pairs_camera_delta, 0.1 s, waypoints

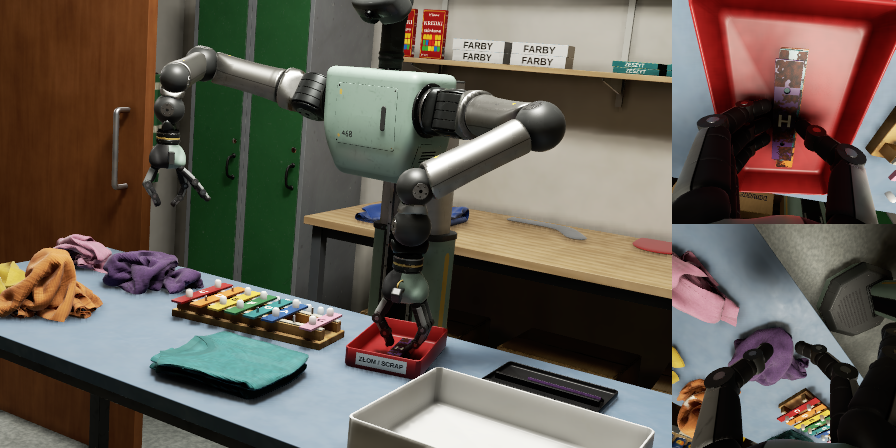R -438 -61 2202, -8 98 19, 93 0 38, 24, tips 0 -22 145, 23 102 129, 0 20 147, -23 102 129. L 129 233 1711, -8 98 20, -93 -14 34, 27, tips 0 22 144, 23 -23 146, 0 -23 146, -23 -23 146. Base. Camera 1380, 8 -98 -19

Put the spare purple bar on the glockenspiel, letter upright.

R: position x=+0 y=+0 z=+0 rotation rx=-0.1 ry=-0.4 rz=+0.0 grip=+1 thumb thumb_x=+0 thumb_y=-1 thumb_z=+0 index index_x=+0 index_y=+0 index_z=+0 middle middle_x=+0 middle_y=+1 middle_z=+1 ring ring_x=+0 ring_y=+0 ring_z=+0 | L: position x=+0 y=+0 z=+0 rotation rx=-0.1 ry=+0.3 rz=+0.0 grip=+8 thumb thumb_x=+0 thumb_y=+6 thumb_z=+1 index index_x=+0 index_y=-2 index_z=+0 middle middle_x=+0 middle_y=-2 middle_z=+0 ring ring_x=+0 ring_y=-2 ring_z=+0 | base forward=+0 left=+1 turn_left=+0.0
